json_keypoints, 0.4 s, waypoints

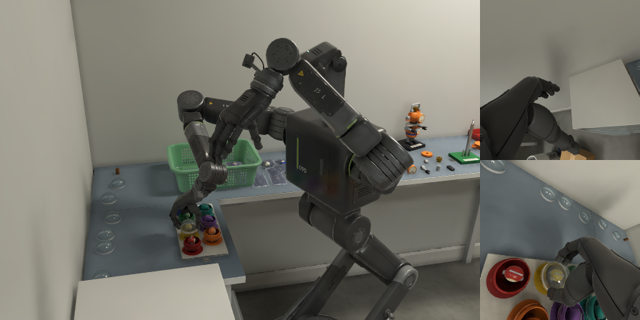R 397 -247 56, -7 2 -100, 69 -72 -6, 48, tips 13 12 124, 23 74 125, 5 76 125, -10 42 56, -22 42 51. L 484 199 516, 0 0 -100, -100 0 0, 96, tips 15 12 123, 21 -106 124, 4 -106 125, -13 -107 122, -28 -104 102. Base. Camera 1013 1034 952, -49 -76 -42, -84 54 0
{"right": {"points": [405.4, -248.6, 175.7, 373.0, -222.2, 58.2, 420.2, -270.9, 53.9], "thumb": [13.0, 11.9, 124.0], "index": [23.2, 73.9, 124.7], "middle": [5.3, 75.8, 124.8], "ring": [-10.2, 42.4, 56.1], "little": [-21.8, 42.2, 51.2]}, "left": {"points": [484.4, 199.1, 636.0, 426.1, 198.7, 516.1, 542.1, 198.8, 515.9], "thumb": [15.1, 12.0, 123.1], "index": [21.1, -105.7, 124.2], "middle": [4.0, -106.2, 125.3], "ring": [-12.5, -106.9, 121.5], "little": [-28.1, -104.4, 102.2]}, "base": [0.0, 0.0, 0.000]}

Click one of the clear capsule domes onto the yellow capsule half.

{"right": {"points": [402.0, -249.9, 176.0, 374.9, -229.0, 58.0, 411.5, -266.8, 54.6], "thumb": [16.8, 50.3, 114.4], "index": [21.7, 56.9, 120.4], "middle": [5.2, 57.4, 119.3], "ring": [-10.3, 42.7, 55.7], "little": [-21.3, 41.8, 51.6]}, "left": {"points": [483.9, 199.0, 636.4, 425.8, 198.8, 516.4, 541.8, 198.9, 516.4]}, "base": [-0.1, 0.3, 0.000]}
